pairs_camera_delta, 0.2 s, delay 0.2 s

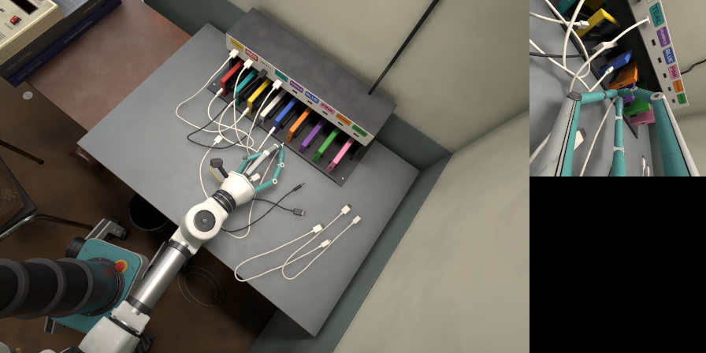R 35 -71 864, 61 -61 52, 77 29 -57, 1, tips 0 -7 199, 5 2 198, -6 7 199. Base. Camera 841, 8 -31 -95

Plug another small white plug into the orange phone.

position x=+4 y=-9 z=+2 rotation rx=+0.3 ry=+0.1 rz=-0.1 grip=-1 thumb thumb_x=+0 thumb_y=+11 thumb_z=-4 index index_x=-11 index_y=-5 index_z=-5 middle middle_x=+13 middle_y=-11 middle_z=-6 | base forward=+0 left=+0 turn_left=+0.0
